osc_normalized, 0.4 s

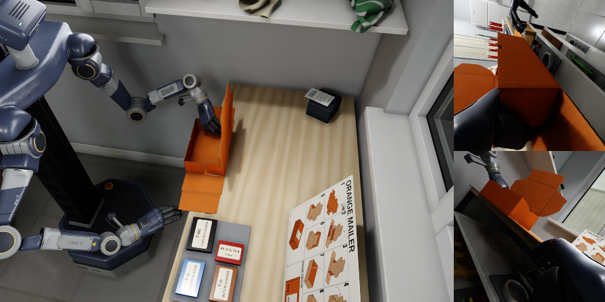R 493 -194 742, 44 47 -76, 53 55 65, 88, tips 15 -5 124, 21 98 126, 4 99 126, -12 99 122, -27 95 107. L 592 224 819, 65 4 -76, -10 99 -3, 0, tips 13 -42 123, 20 -54 125, 5 -55 125, -12 -55 121, -27 -57 109. Base. Camera 854 -753 1872, -15 63 -76, 98 21 -1

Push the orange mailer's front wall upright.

[0.017, 0.004, -0.001, 0.000, 0.000, 0.000, -0.83, 0.000, 0.000, 0.000, 0.000, 0.000, 0.000, 0.000, 0.000, 0.000, 0.000, 0.000, 0.000, 0.000, 0.000, 0.000, 0.000, 0.000, 0.000, 0.000, 0.000, 0.000, 1.00, 0.000, 0.000, 0.000, 0.000, 0.000, 0.000, 0.000, 0.000, 0.000, 0.000, 0.000, 0.000, 0.000, 0.000, 0.000, 0.000, 0.000, 0.000]
